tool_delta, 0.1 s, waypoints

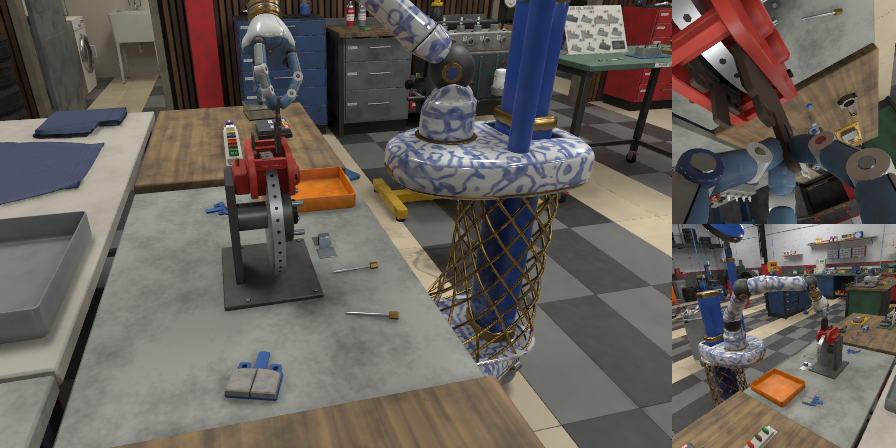R -105 196 845, 13 80 -59, 65 -51 -56, 1, tips 0 -7 145, 10 6 146, -6 2 144. Base. Camera 1318, 0 46 89, 100 1 0

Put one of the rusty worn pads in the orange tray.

R532494456501500499510t500517489i477486483m519490486 B500500500
